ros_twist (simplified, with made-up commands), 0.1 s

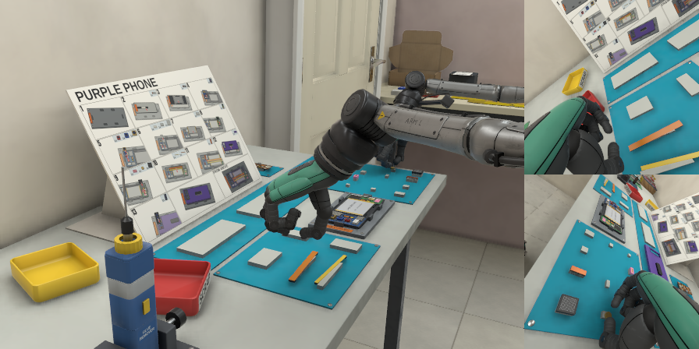R 553 -323 863, 0 0 -100, 28 96 0, 7, tips 17 31 106, 18 63 108, 6 43 74, -10 40 66, -22 39 60. L 522 298 926, 0 0 -100, -99 -15 0, 6, tips 18 -32 106, 18 -62 108, 7 -44 74, -10 -40 66, -21 -39 60. Base. Camera 216 945 1263, 46 -83 -31, -87 -49 1

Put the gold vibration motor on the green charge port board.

right_twist: {linear: {x: 0.001, y: 0.001, z: -0.006}, angular: {x: 0.00, y: 0.00, z: 0.00}}
right_gripper: {position: 0.007}
right_thumb: {thumb_x: 0.000, thumb_y: 0.000, thumb_z: 0.000}
right_index: {index_x: 0.000, index_y: 0.000, index_z: 0.000}
right_middle: {middle_x: 0.000, middle_y: 0.000, middle_z: 0.000}
right_ring: {ring_x: 0.000, ring_y: 0.000, ring_z: 0.000}
right_little: {little_x: 0.000, little_y: 0.000, little_z: 0.000}
left_twist: {linear: {x: 0.000, y: 0.000, z: 0.000}, angular: {x: 0.00, y: 0.00, z: 0.00}}
left_gripper: {position: 0.006}
left_thumb: {thumb_x: 0.000, thumb_y: 0.000, thumb_z: 0.000}
left_index: {index_x: 0.000, index_y: 0.000, index_z: 0.000}
left_middle: {middle_x: 0.000, middle_y: 0.000, middle_z: 0.000}
left_ring: {ring_x: 0.000, ring_y: 0.000, ring_z: 0.000}
left_little: {little_x: 0.000, little_y: 0.000, little_z: 0.000}
cmd_vel: {linear: {x: 0.000, y: 0.000}, angular: {z: 0.00}}
